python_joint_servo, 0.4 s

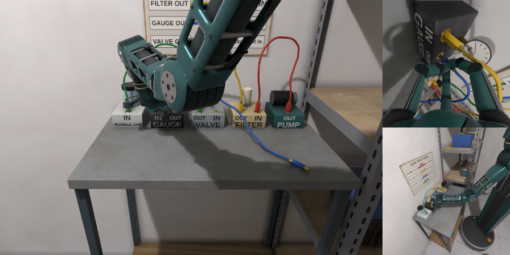R joints 11 29 71 -16 -95 58, 570 -233 83, 24 -80 -55, 23 -51 83, 1, tips 0 0 147, 12 7 152, -11 6 152. Torso joints 765. Base. Camera -38 253 384, 66 -61 -45, -68 -73 0
arm.servo_j([0.185, 0.503, 1.245, -0.279, -1.650, 1.009])
arm.gripper.move(0.001)
arm.move_thumb(0.000, 0.000, 0.147)
arm.move_index(0.012, 0.007, 0.152)
arm.move_middle(-0.011, 0.006, 0.152)
torso.move(0.765)
base.move(0.000, 0.000, 0.000)

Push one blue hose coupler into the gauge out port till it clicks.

arm.servo_j([0.185, 0.505, 1.233, -0.280, -1.643, 1.012])
arm.gripper.move(0.006)
arm.move_thumb(0.000, 0.007, 0.142)
arm.move_index(-0.010, -0.006, 0.137)
arm.move_middle(0.012, -0.007, 0.136)
